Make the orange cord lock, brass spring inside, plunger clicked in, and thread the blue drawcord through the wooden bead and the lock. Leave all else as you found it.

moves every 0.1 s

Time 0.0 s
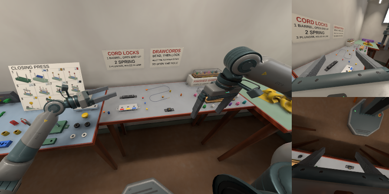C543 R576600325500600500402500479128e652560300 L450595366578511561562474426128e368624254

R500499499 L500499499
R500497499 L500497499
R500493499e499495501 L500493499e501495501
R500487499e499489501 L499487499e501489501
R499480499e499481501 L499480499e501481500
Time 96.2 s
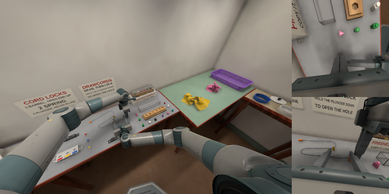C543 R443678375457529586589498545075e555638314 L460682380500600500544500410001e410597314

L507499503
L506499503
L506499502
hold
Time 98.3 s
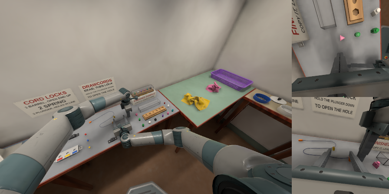C543 R443678374457529586589498545075e555638314 L464682382500600500544500410001e415596315

L510501504
L509502504
L510503504
L510504504
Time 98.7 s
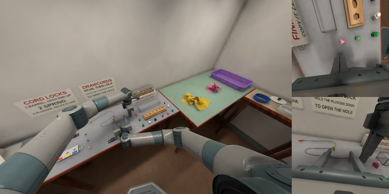C543 R443678374457529586589498545075e555638314 L467683384500600500544500410001e418597316

L509504504
L508504503
L506502502
hold
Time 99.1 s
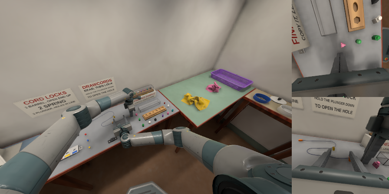C543 R443678374457529586589499545075e554638314 L470685385500600500544500410001e422597317

L501500500
hold
hold
R501503498
R501502498
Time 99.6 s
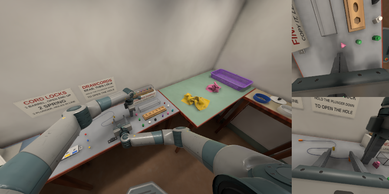C543 R443678374457529586589499545075e555638314 L470685385500600500544500410001e423597317

R501500498
R501498498
R501496498
R501495499
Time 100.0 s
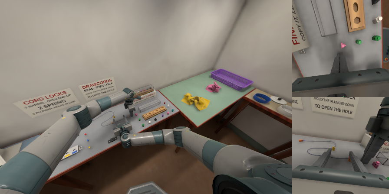C543 R443677374457530585589499545075e555638314 L470685385500600500544500410001e423597316

R500494499
R500493499
R501491497
R502490495 L500499499500500500515
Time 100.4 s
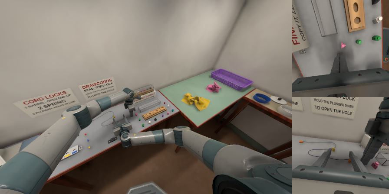C543 R444675374457531585589500545075e556638314 L470685385500600500544500410001e423597316

R506488491
R510486487
R515486482
R517486478e517500500
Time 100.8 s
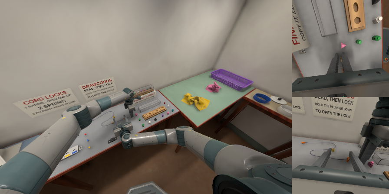C543 R447671370457531585589500545075e559638314 L470685385500600500544500410016e423597316

R516489480 L500496499
R513492484 L500492499
R508495490 L500485499
L500479499
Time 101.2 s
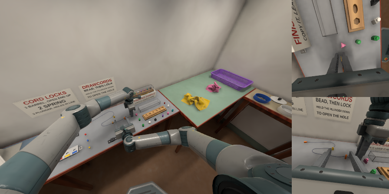C543 R451669365457531585589500545075e563638314 L470682385500600500544500410016e422596317

L500475499
L500474499
L500478498
L500483498
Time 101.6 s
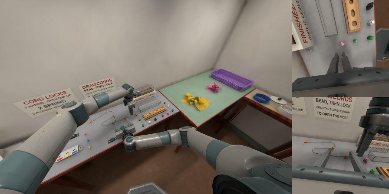C543 R451669365457531585589500545075e564638314 L470675385500600500544500410016e419593317

hold
hold
L500498499
hold
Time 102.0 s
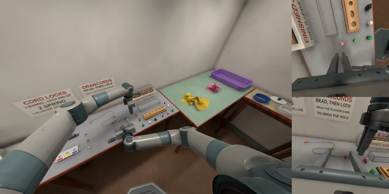C543 R451669365457531585589500545075e564638314 L470673385500600500544500410016e419591318

hold
hold
R501497496 L500495499
R503494493 L500489499500500500540
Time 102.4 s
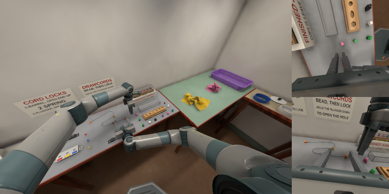C543 R451668364457531585589500545075e564638314 L470673385500600500544500410016e419591318

R506488487 L500480498500500500540
R508484482 L498471497500500500540
R510479478 L491463494500500500529
R511478476 L482458490
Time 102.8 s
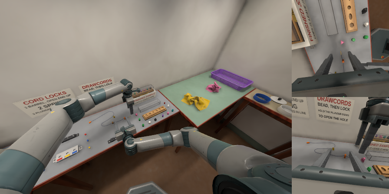C543 R453663359457531585589500545075e566638313 L468664384500600500544500410075e416587318

R512477476 L473457485
R511479478 L468457483
R509483482 L468462483
R506488487 L472467485
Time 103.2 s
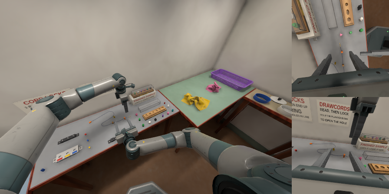C543 R457657353457531585589500545075e569639313 L459651380500600501544500410075e404581316

R504493492 L480476488
L486484492
R501498498 L493490495
hold
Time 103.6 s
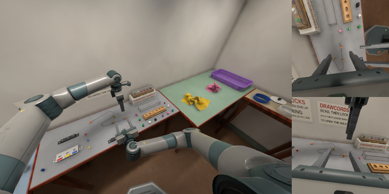C543 R458656351457531585589500545075e569639312 L454646377500600500544500410075e397578314

hold
hold
hold
hold
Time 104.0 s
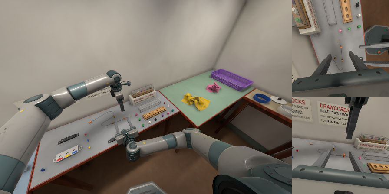C543 R458656351457531585589500545075e569639312 L454646377500600500544500410075e397578314

hold
hold
hold
L500499499
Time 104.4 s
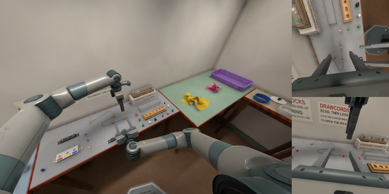C543 R458656351457531585589500545075e569639312 L454646377500600500544500410075e397578314

done
